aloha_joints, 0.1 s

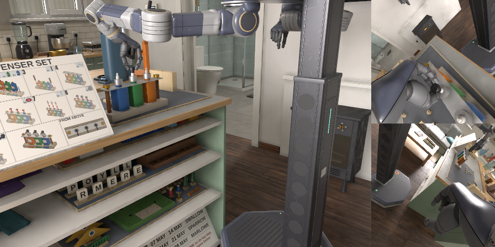R joints 101 88 -74 88 126 -112 -93, 270 -438 1094, 0 0 -100, -4 100 0, 18, tips 15 24 124, 15 70 126, 7 43 74, -10 40 66, -21 39 59. L joints 65 90 -79 57 121 -108 -99, 452 408 1075, 0 1 -100, 17 99 1, 16, tips 16 -30 124, 24 -60 125, 6 -62 125, -10 -43 56, -22 -41 51. Torso joints 613. Base. Camera -574 1143 1247, 67 -67 -32, -71 -70 -3
[1.142, 1.580, -1.378, 0.999, 2.114, -1.890, -1.734, 0.16, 0.016, -0.030, 0.124, 0.024, -0.060, 0.125, 0.006, -0.062, 0.125, -0.010, -0.043, 0.056, -0.022, -0.041, 0.051, 1.767, 1.540, -1.292, 1.532, 2.204, -1.961, -1.626, 0.19, 0.015, 0.024, 0.124, 0.015, 0.070, 0.126, 0.007, 0.043, 0.074, -0.010, 0.040, 0.066, -0.021, 0.039, 0.059, 0.613, 0.000, 0.000, 0.000]

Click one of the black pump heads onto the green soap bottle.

[1.143, 1.581, -1.377, 0.998, 2.115, -1.892, -1.734, 0.02, 0.015, -0.032, 0.123, 0.024, -0.060, 0.125, 0.006, -0.062, 0.124, -0.010, -0.043, 0.056, -0.021, -0.041, 0.052, 1.768, 1.540, -1.293, 1.532, 2.203, -1.961, -1.627, 0.19, 0.015, 0.024, 0.124, 0.015, 0.071, 0.126, 0.007, 0.043, 0.075, -0.010, 0.040, 0.066, -0.021, 0.039, 0.059, 0.613, 0.000, 0.000, 0.000]
